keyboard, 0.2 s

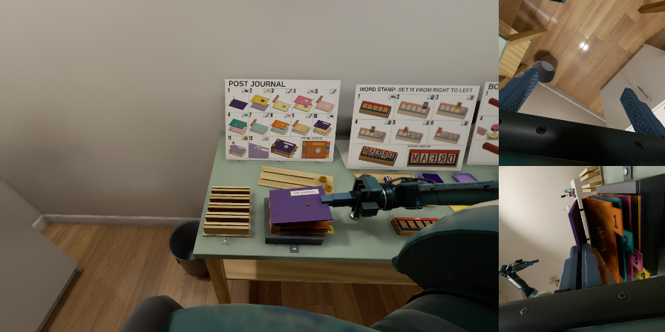R 200 438 349, -99 16 3, 16 99 0, 3. L -414 127 64, 0 100 0, -93 0 -37, 110. Base. Head -22 42. Camera 542, 0 67 74, 100 0 0

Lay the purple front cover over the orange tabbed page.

R> f6 z27
